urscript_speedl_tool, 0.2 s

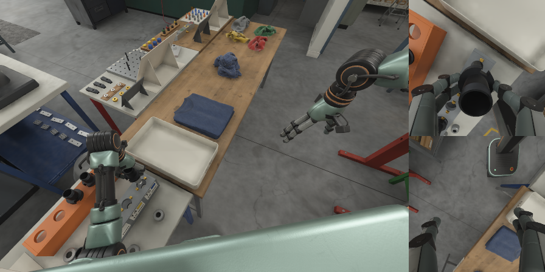R 336 454 325, 0 100 0, -99 0 -16, 126, tips 0 -75 146, 12 74 147, -12 74 147. L -295 658 271, 0 100 0, 100 0 5, 54, tips 0 35 145, 12 -36 147, -12 -35 146. Base. Camera 875, 0 82 57, 100 0 0

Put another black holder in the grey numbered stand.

speedl(in_tool([0.000, 0.000, 0.000, 0.00, 0.00, 0.00]), a=5) # right
rq_move(0) # right
set_thumb([0.000, 0.000, 0.000]) # right
set_index([0.000, 0.000, 0.000]) # right
set_middle([0.000, 0.000, 0.000]) # right
speedl(in_tool([-0.003, 0.006, 0.078, 0.00, 0.00, 0.00]), a=5) # left
rq_move(177) # left
set_thumb([0.000, 0.000, 0.000]) # left
set_index([0.000, 0.000, 0.000]) # left
set_middle([0.000, 0.000, 0.000]) # left
set_base([0.000, 0.000, 0.00])
